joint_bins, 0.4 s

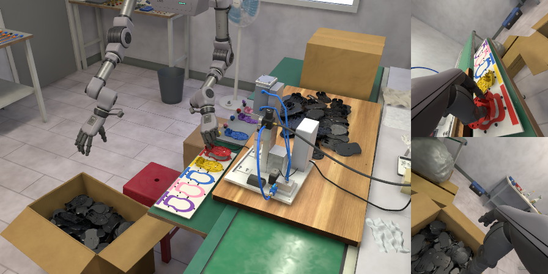R joints 42 -10 24 147 34 -150, 641 -77 51, -1 -11 -99, 100 -9 0, 96, tips 15 -12 123, 26 105 124, 5 106 125, -16 106 122, -40 102 103. L joints -12 3 84 -41 -40 34, 405 375 57, 1 38 -93, -96 -25 -11, 4, tips 14 -33 124, 21 -58 126, 5 -45 63, -12 -43 56, -28 -40 51. Torso joints 580. Base. Camera 1657 929 963, -77 -36 -53, -44 90 2

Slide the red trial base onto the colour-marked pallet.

128 128 128 128 128 128 255 128 128 128 128 128 128 128 128 128 128 128 128 128 128 128 129 128 124 125 131 132 0 128 128 128 128 128 128 128 128 128 128 128 128 128 128 128 128 128 128 128
